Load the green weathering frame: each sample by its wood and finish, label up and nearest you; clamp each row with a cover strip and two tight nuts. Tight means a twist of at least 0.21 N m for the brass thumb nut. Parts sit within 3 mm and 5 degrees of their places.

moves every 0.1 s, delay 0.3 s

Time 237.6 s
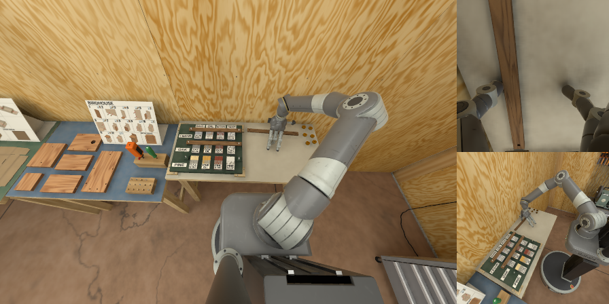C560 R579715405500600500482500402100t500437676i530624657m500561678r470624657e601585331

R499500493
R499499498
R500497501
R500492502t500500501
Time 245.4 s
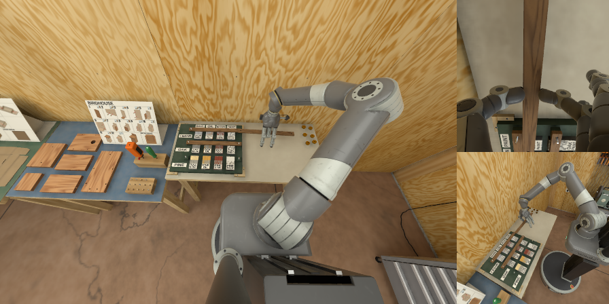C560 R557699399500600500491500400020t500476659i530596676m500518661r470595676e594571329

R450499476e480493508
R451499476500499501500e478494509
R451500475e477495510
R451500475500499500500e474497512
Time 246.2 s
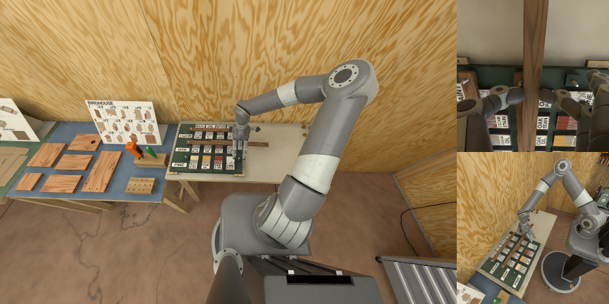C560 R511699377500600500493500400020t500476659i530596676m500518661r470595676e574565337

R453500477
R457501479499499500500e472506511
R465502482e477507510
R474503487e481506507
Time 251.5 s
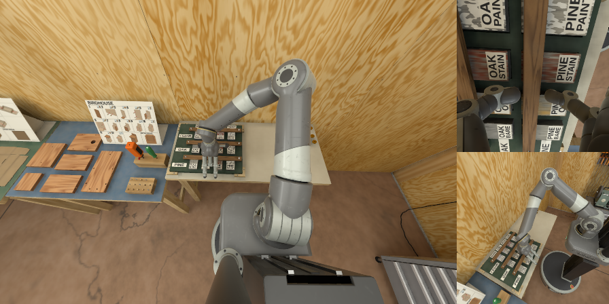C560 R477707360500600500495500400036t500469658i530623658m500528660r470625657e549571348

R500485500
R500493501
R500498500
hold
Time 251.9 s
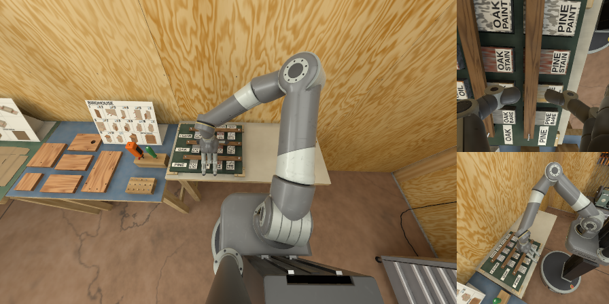C560 R477698361499600500495500400036t500469658i530623659m500528660r470625657e551565344

hold
Rt500499502m500501502r500499501
Rt500490511i500495504m500510509r500493506
Rt500470519i500488509m500533519r500485512
Rt500450518i500479514m500551517r500476516
Rt500450508i500476513m500545509r500472515
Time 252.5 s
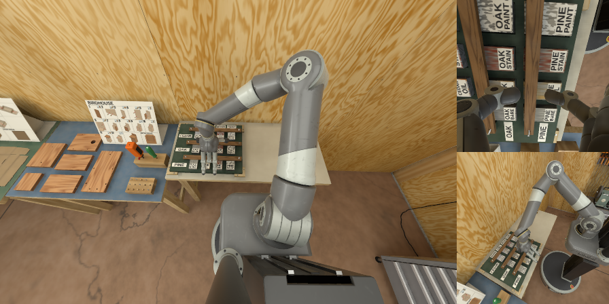C560 R477696361500600500495500400038t500468659i530623659m500529661r470624657e551564344

Rt500466500r500479510
Rt500482497m500512499
Rt500493498i500497500m500508498
Ri500499500
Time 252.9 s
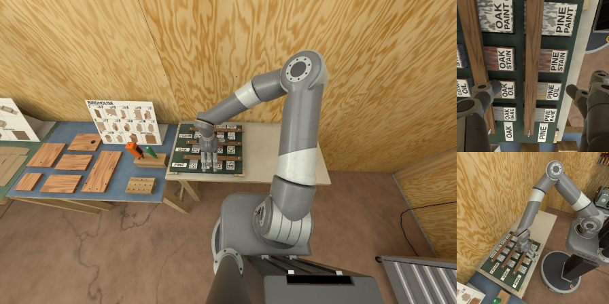C560 R477697361500600500495500400139t500419679i530596677m500580680r470597675e551564344

R503500501500502500500t500506499i500493500m500494499r500492500
R510500502500506500500t500511500i500488500m500489500r500487501
R520500504500510500500t500511500i500488500m500489500r500488500e514497496
R530500506500513500500t500509500i500489500m500489500r500489500e521495493
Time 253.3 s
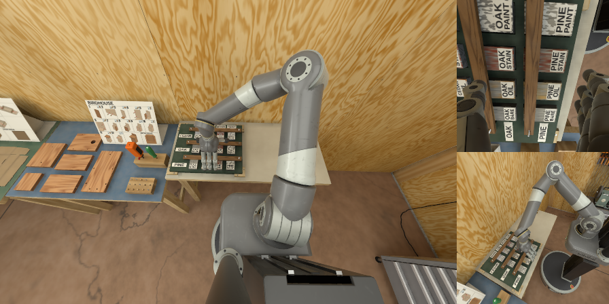C560 R477697361500600500494500400152t500409676i530589678m500588678r470589678e551564343

R537499508500515500500t500508500i500489500m500489500r500489500e526493489
R545499509500516500500t500507500i500489500m500489500r500489500e529492486
R549500510500517500500t500506499i500489500m500489500r500489500e531492484
R551500511500517500500t500506499i500489500m500489500r500489500e531493483
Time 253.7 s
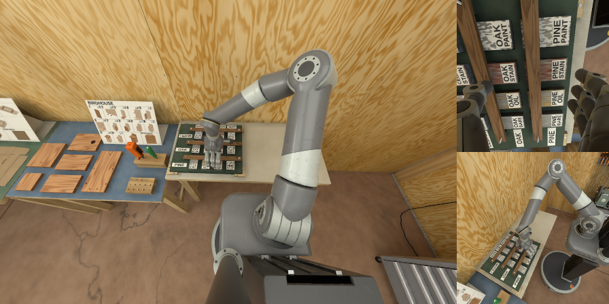C560 R489697363500600500475500403127t500422677i530573678m500573678r470573678e560562340

R551500511500516499500t500507499i500489500m500489500r500489500e529494483
R550500510500516499500t500509500i500489500m500489500r500489500
R551500510500516500500t500510500i500489500m500489500r500489500
R551500511500516500500t500510500i500488500m500489500r500488500
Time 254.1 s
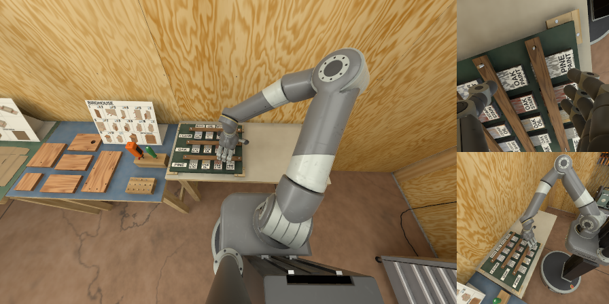C560 R509696367500600500454500411109t500428676i530561678m500561678r470561678e573559332

R551500511500517500500t500510500i500488500m500488500r500488500
R550500510500517499500t500510500i500488500m500488500r500488500e523500483
R550500510500516499500t500510500i500488500m500488500r500488500
R551500511500516500500t500510500i500488500m500487500r500488500
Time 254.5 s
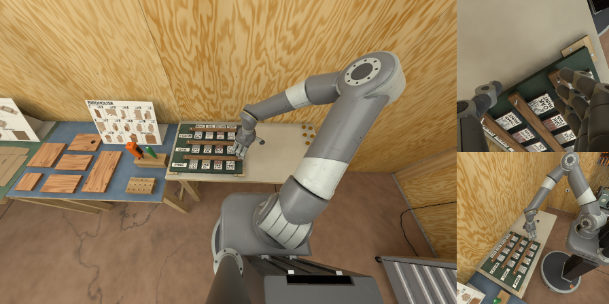C560 R531696371499600500433500425086t500438676i530548678m500548678r470548678e584557324

R551500511500516500500t500511500i500489500m500489500r500489500
R550500510500516500500t500512500i500494500m500494500r500494500
R550500510500517499500t500512500i500496500m500496500r500496500
R551500510500517499500t500512500e517507489
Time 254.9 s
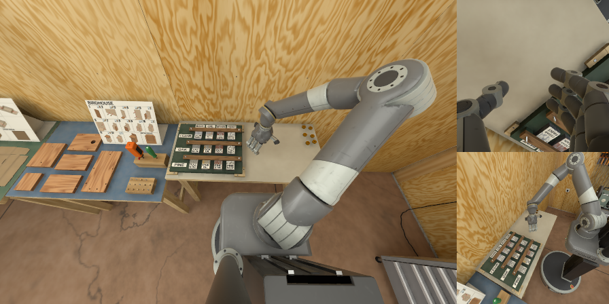C560 R554696376499600500417500445061t500449676i530534678m500534679r470533678e594557317

R550500511500516500500
R551500511500516500500t500503499i500497499m500498499r500498499
R550500511500516499500t500503500i500499500m500500499r500500499
R550500510500516499500t500502500m500499500r500499500
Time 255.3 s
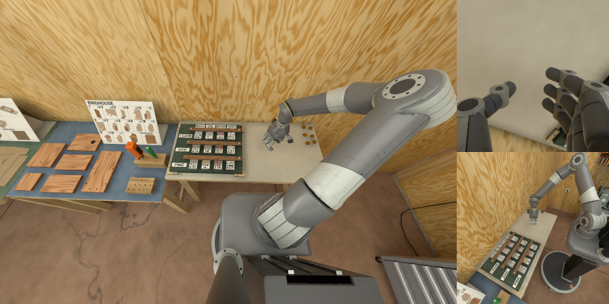C560 R576696380500600500405500468043t500462676i530529678m500528678r470528678e602560311

R550500510500516499500t500506499i500498500m500498500r500498500
R551500510500517500500t500509498i500496499m500496500r500496500e514514496
R551500511501517500500t500501500i500501500m500501500r500501500e514515497
R550501511501516499500t500500501e511515500
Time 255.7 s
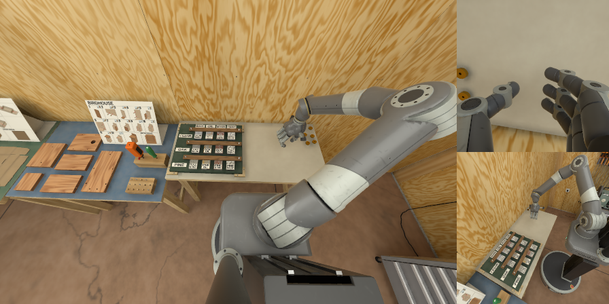C560 R599696384500600500400500492038t500466676i530528678m500527678r470527678e607564309

R549502510500516499500
R547506510500516499500
R541512509500516499500
R528519506500516499500
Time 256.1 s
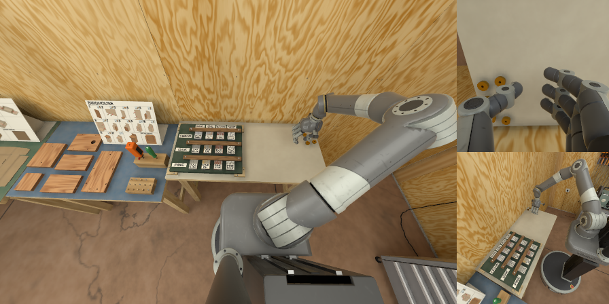C560 R621697389499600500402499517034t500469676i530527678m500527678r470527678e612572309

R514520503501515499500
R505516501501513499500
R501510500501510499500
hold
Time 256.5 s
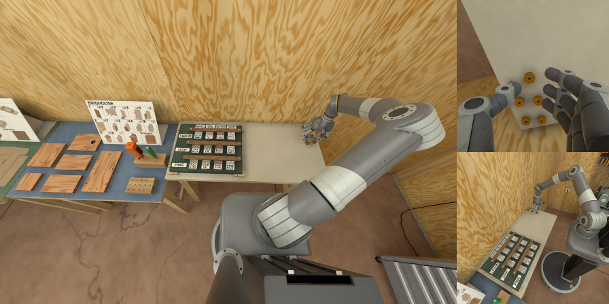C560 R636703391499600499409500541036t500469676i530528678m500528678r470528678e614581312

R499501500500501500500
hold
hold
R500504500
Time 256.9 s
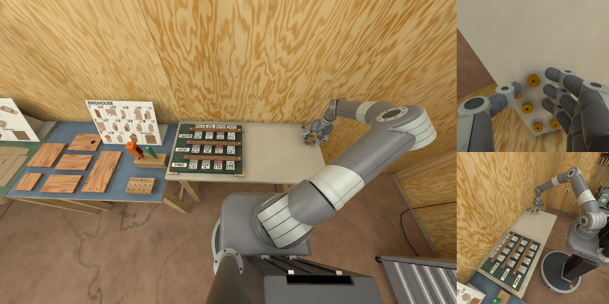C560 R637707392500600500414500552036t500469676i530528678m500528678r470528678e615582313

R500508500
R500512501
R500514501
R500513500e504511501
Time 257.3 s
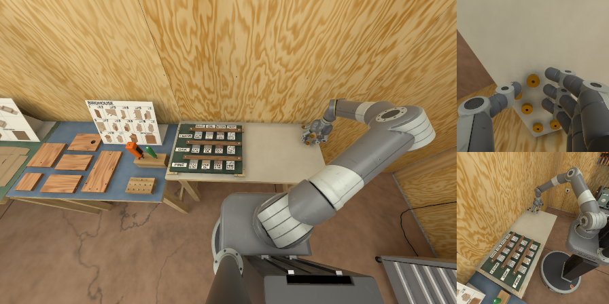C560 R637709392500600500414500552036t500469676i530528678m500528678r470528678e615583314

R500511500
R500507500
R500504501
hold
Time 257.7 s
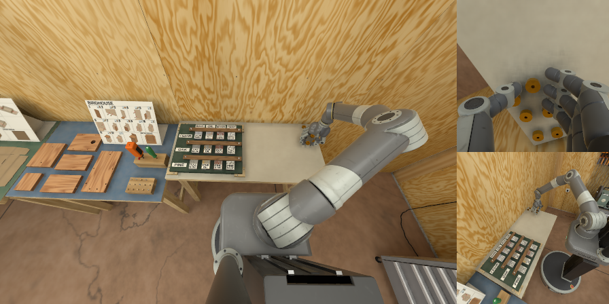C560 R637714392500600500414500552036t500469676i530528678m500528678r470528678e616587315

hold
Rt500505500i500496500m500496500r500496500
Rt500506500i500495500m500495500r500490500
Ri500495500m500495500r500495500
Rt500506500i500495500m500495500r500495500
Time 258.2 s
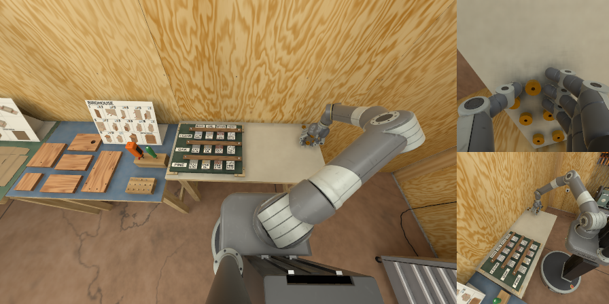C560 R637715392500600500414500552035t500469676i530528678m500528678r470528678e616588315

Rt500506500i500495500m500495500r500497500
Rt500502500i500499500m500499500r500500501
Rt500504498i500499499m500498499r500499499
Rt500507497i500499499m500496498r500498499
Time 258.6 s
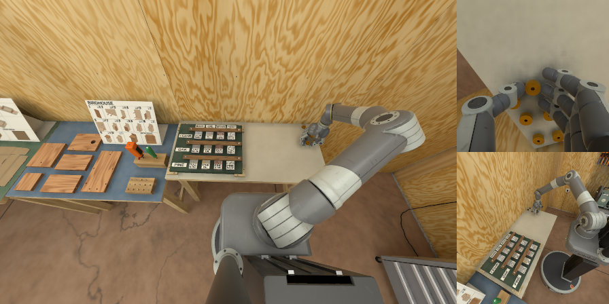C560 R637715392500600500414500552025t500475676i530522678m500523678r470521678e616588315

Rt500510496i500497499m500494498r500496498
Rt500508497
R500499500t500508497i500497499m500492498r500497499
R500496500t500507498
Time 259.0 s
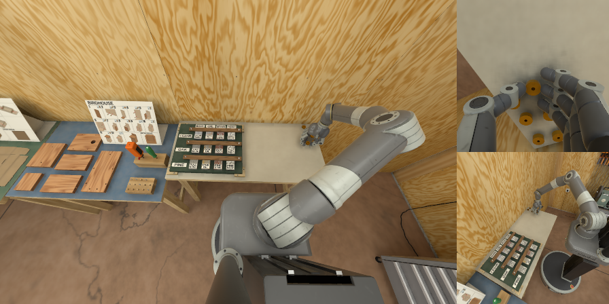C560 R637715392500600500414500552022t500478675i530520677m500523678r470518677e616588315

R500491500
R500482500m500490497
R499472500500499500500
R495463500500495500500
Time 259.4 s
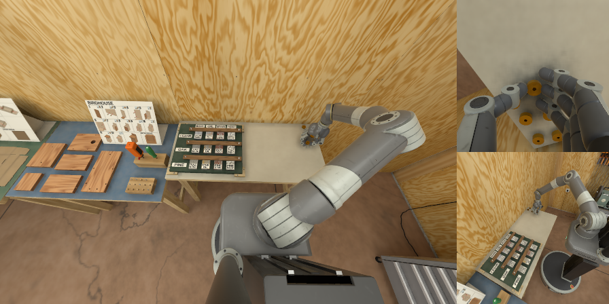C560 R637714392500600500414500552022t500479675i530517676m500524679r470516676e616587315

R488459501500491500500
R472466503500488500500
R455478506499485500500e488480500
R447490507499483500500
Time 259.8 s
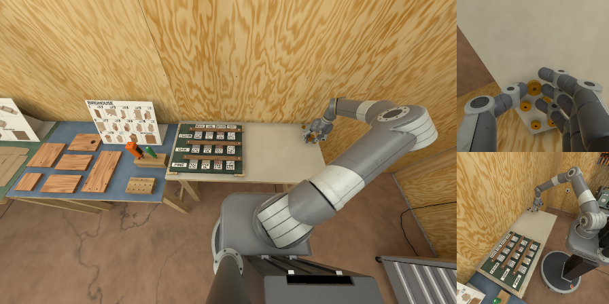C560 R636701392500600501412500547022t500479675i530517676m500524679r470516676e613576311

R446497507499483500500
R446500506500484501500
R446500507500484501500
R445500506500483500500
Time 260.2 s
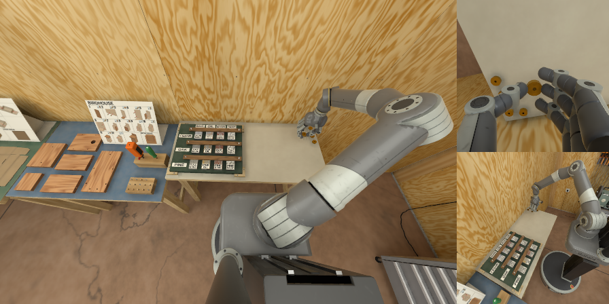C560 R616693395501600500403500525022t500479675i530517676m500524679r470515676e607569313

R445500507500483500500e486497513
R445499506499484501500e486500514
R446500506499484501500e484500515
R446500507500484500500e482500517
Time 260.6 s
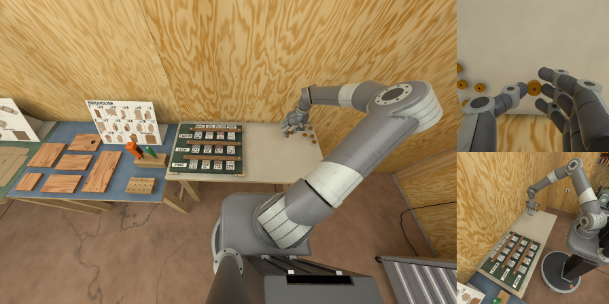C560 R592693398501600500400501500022t500479675i530517676m500524679r470515676e600566319

R445500507500484500500e482501517
R445499506500483501500e481502517
R446499506500483501500e480503518
R446500506501484500500i500499500m500489496r500499500e478504519
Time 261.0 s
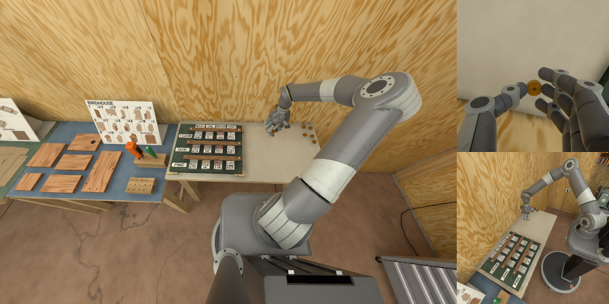C560 R568693401500600500403500475022t500479675i530517676m500524679r470515676e593566326

R445500507501484500500e477506519
R445500506500484500500
R446500506500483500500
R446499507500483501500
